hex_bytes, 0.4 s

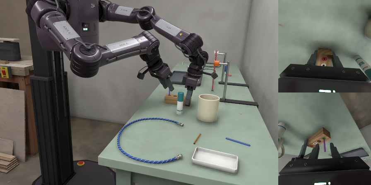R 145 313 1080, 49 82 30, -53 0 85, 36. L 238 369 1054, -13 99 5, -33 0 -94, 45. Base. Camera 391, 1 30 95, 100 -2 0

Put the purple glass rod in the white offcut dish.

7FC7FF804800800800BA2800800800800800800AF0800800800
